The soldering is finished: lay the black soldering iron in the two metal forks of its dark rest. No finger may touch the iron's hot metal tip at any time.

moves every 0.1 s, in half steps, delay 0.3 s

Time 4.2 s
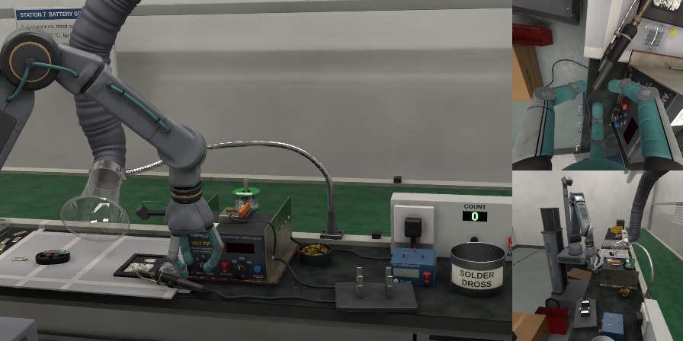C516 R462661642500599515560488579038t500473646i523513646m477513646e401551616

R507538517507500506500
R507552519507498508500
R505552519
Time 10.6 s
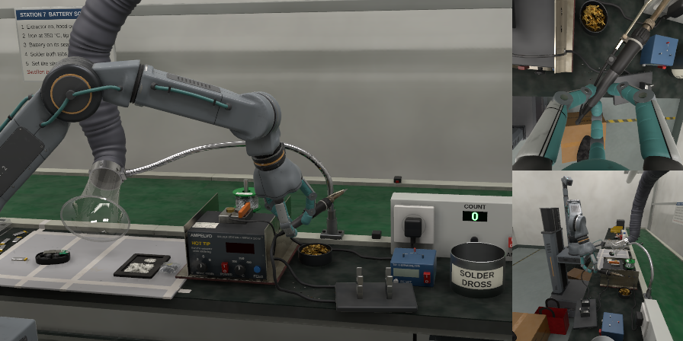C516 R513640638526592528575498434021t500490648i518515647m481509646e420565612

R539518480495560510500
R538524476495560510500
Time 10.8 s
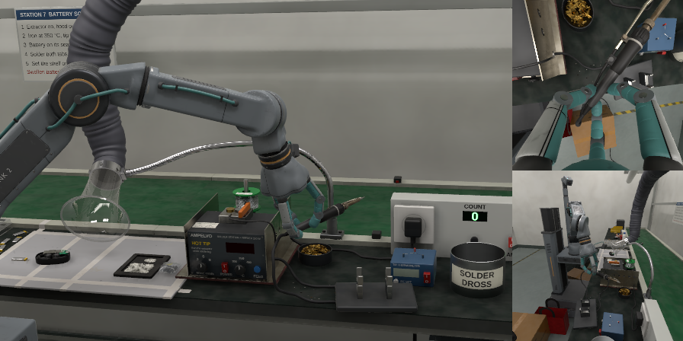C516 R516641637527594521564499423021t500490648i518515647m481509646e422568613

R537528473497560510500
R532536468501558508500
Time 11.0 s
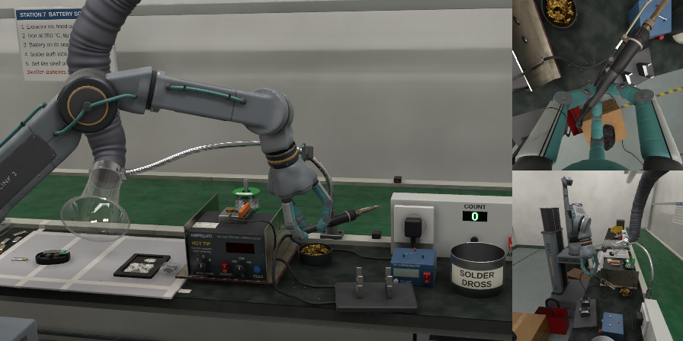C516 R519642635527595515550500413021t500490648i518515647m481509646e425572615

R529540465502554506500
R525540466501546504500
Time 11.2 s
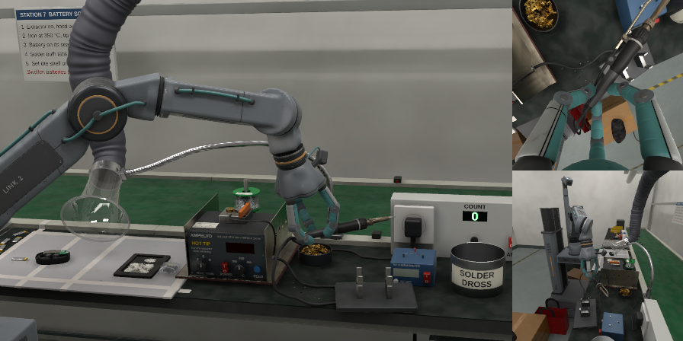C516 R522644633526596509535500406021t500490648i518515647m481509646e429576616

R521538470501538502500
R512526480
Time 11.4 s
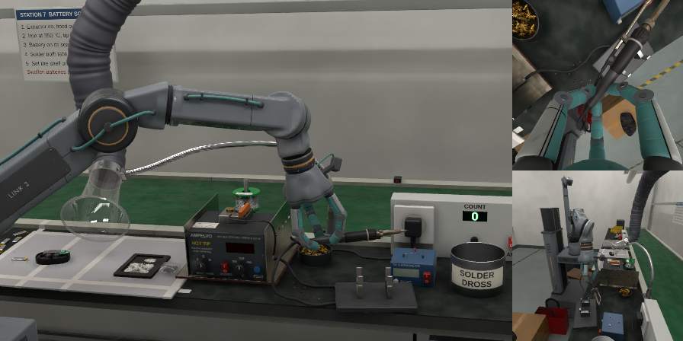C516 R525646632524597506523500403021t500490648i518515647m481509646e433581616

hold
hold
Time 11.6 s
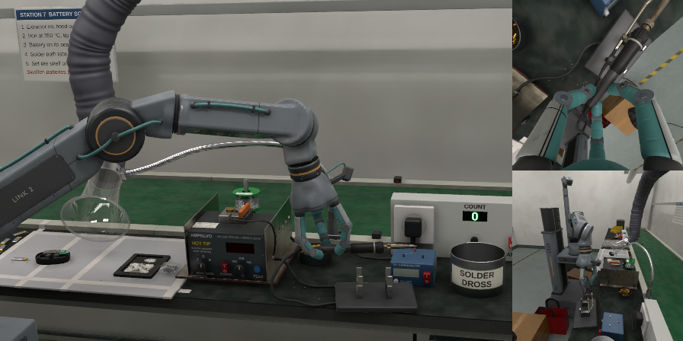C516 R528650628523597502505501400021t500490648i518515647m481509646e435585615

hold
R500498500
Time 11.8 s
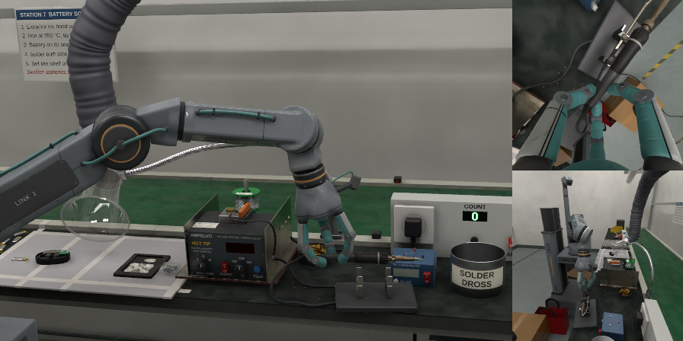C516 R529653626522597501496502400021t500490648i518515647m481509646e437588615

hold
hold
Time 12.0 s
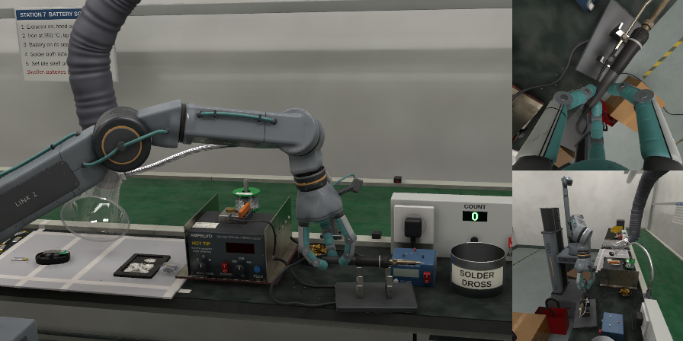C516 R529654625522597500495502400021t500490648i518515647m481509646e437588615

R495498498508496503500
R491500493513492506500
R490504491516488507500
R492508490516488507500
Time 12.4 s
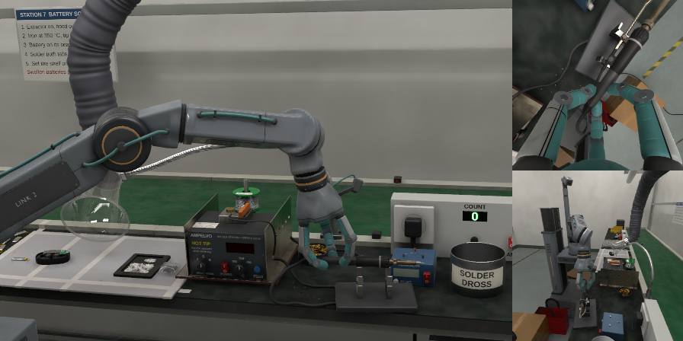C516 R529654625522597500495502400021t500490648i518515647m481509646e437589615

R494514496
R495520498
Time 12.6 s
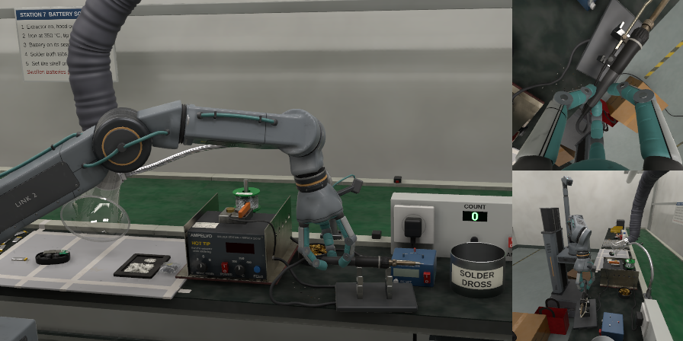C516 R529654625521598503496504400021t500490648i518515647m481509646e437589614

R496522500
R498522501
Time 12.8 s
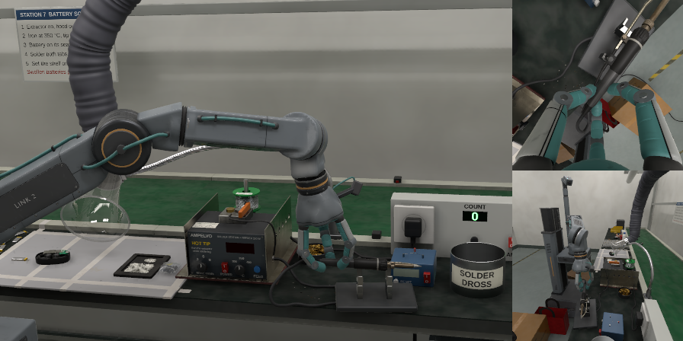C516 R528655624519598508499509400021t500490648i518515647m481509646e438589612

R498520501
R499516503
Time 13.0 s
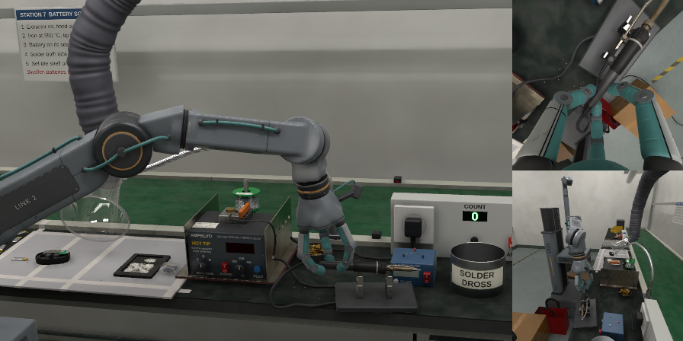C516 R528656624517598511501511401021t500490648i518515647m481509646e438590611

R499512503
R498508501
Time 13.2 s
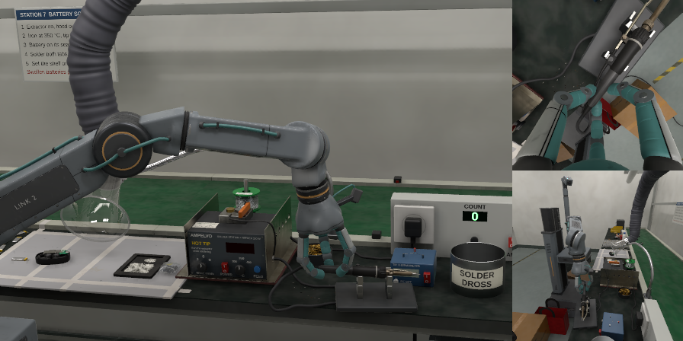C516 R528658624517598511501511401021t500490648i518515647m481509646e438590611

hold
hold
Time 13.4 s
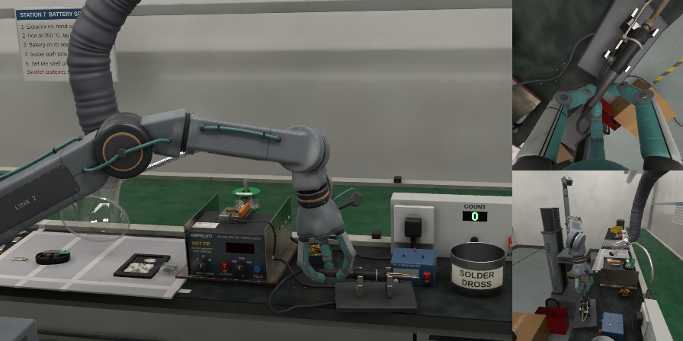C516 R528660624517598511501511401021t500490648i518515647m481509646e439590611

hold
R500500500500500500500t500516492i500497500m501501501
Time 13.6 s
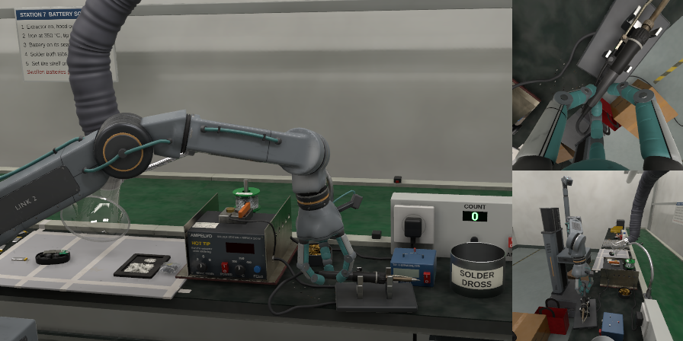C516 R527661624517598511501511401021t500490648i518515647m481509646e439591611

R500502500t500506497i500499500
R499502498t500499500i501500500m499500500
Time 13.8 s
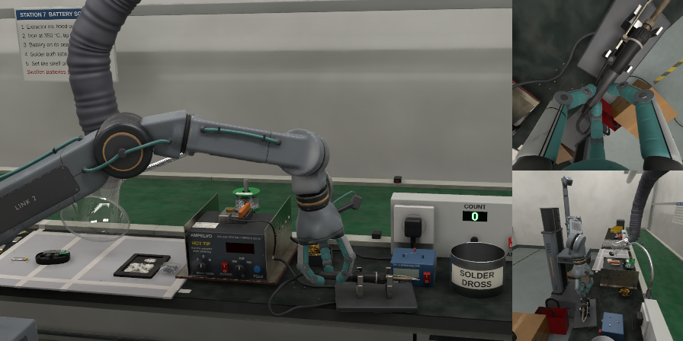C516 R527661624517598511501511401021t500490648i518515647m481509646e439590611

R499500496t500495501i502499500m497498499
R498498494t500494500i504500500m495500499
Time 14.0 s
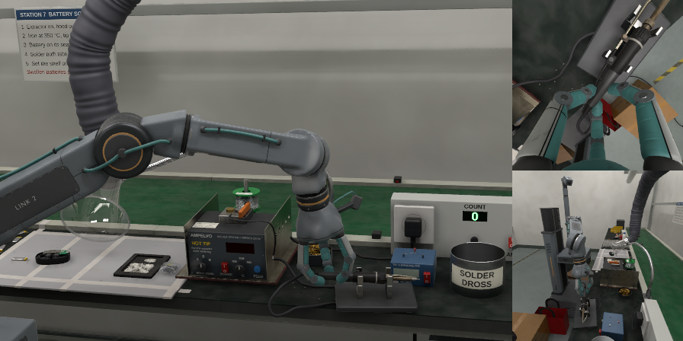C516 R527661624517598511501511401022t500491648i518516647m481512647e439590611

R497496493t500480498i516505499m485508500
R497494493t500472496i514505499
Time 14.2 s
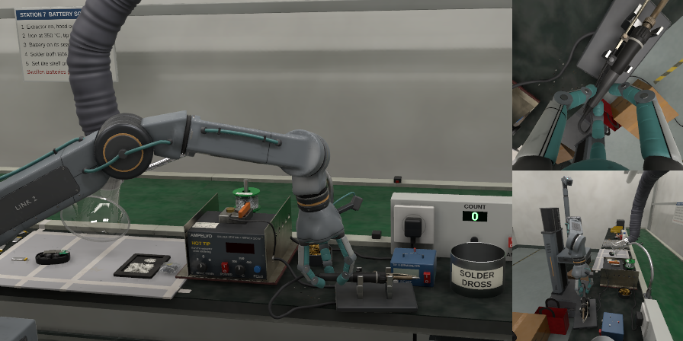C516 R528662624517598511501511401023t500490648i518517647m481513647e439591611

R495490493t500478497i509502500m492505500
R493484494t500493499i500498500m501501500
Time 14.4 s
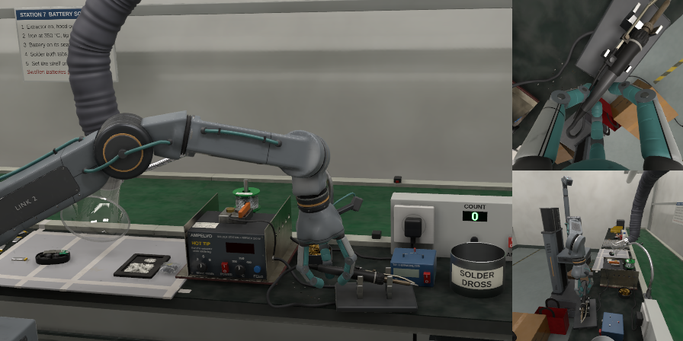C516 R528662624517598511501511401029t500485649i521516647m478512646e439591611

R491476495t500503501
R490466495m503499500
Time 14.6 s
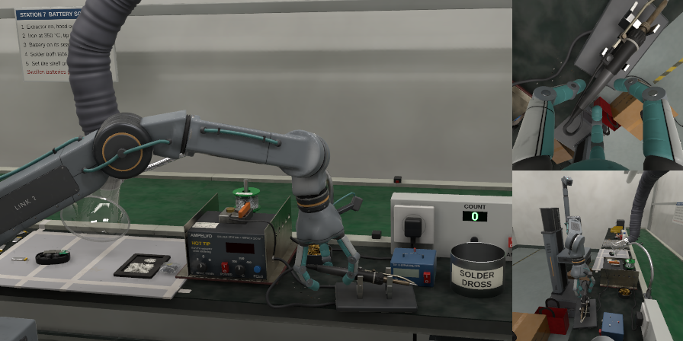C516 R527661623517598511501511401056t500466646i531520646m468517647e439590610

R490456495
R485438495
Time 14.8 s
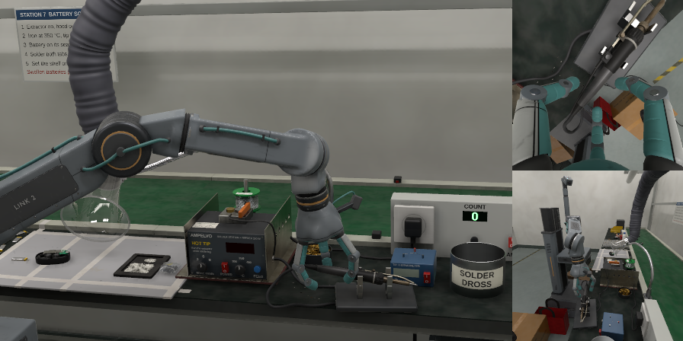C516 R527660622517598511501511401058t500462646i531519647m468518647e438590610

R480426493
R469410493
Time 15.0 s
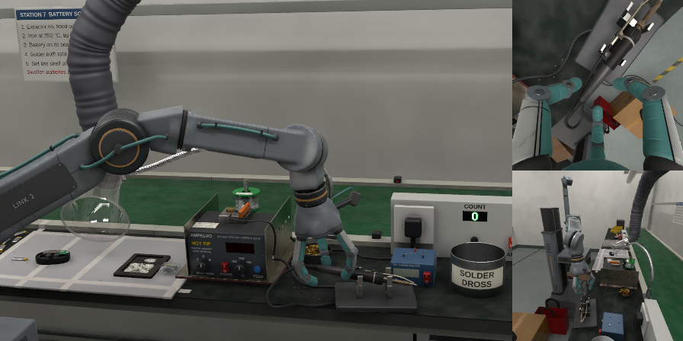C516 R526658622517598511501511401053t500465647i530518647m470517647e438588610

R459402495
R452400498
